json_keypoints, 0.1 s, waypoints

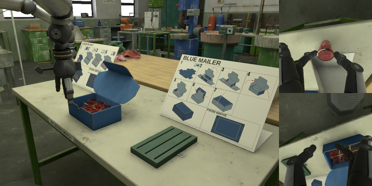R 356 -325 931, 1 0 -100, 3 100 0, 51, tips 0 -35 145, 23 98 133, 0 34 146, -23 103 129. L 559 502 840, -3 -17 -99, 100 3 -4, 44, tips 0 32 145, 23 -100 131, 0 -30 146, -23 -102 129. Base. Camera 214 -1123 1220, 46 82 -33, 87 -49 -1
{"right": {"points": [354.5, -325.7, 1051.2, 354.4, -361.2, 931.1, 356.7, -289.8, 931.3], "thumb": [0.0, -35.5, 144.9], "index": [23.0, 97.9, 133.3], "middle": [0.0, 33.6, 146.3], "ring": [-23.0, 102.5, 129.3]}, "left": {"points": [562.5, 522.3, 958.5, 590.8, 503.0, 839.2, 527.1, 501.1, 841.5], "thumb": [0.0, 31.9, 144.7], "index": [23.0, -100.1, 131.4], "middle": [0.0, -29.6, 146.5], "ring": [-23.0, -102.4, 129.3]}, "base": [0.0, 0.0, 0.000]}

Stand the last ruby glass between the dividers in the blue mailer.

{"right": {"points": [354.5, -325.7, 1051.2, 354.4, -361.3, 931.1, 356.7, -289.7, 931.3], "thumb": [0.0, -35.1, 144.9], "index": [23.0, 102.5, 128.6], "middle": [0.0, 33.9, 146.3], "ring": [-23.0, 102.5, 129.5]}, "left": {"points": [562.1, 522.2, 958.5, 582.1, 502.7, 839.5, 535.7, 501.3, 841.0], "thumb": [0.0, 22.9, 142.7], "index": [23.0, -95.1, 135.4], "middle": [0.0, -14.6, 142.5], "ring": [-23.0, -96.4, 134.3]}}
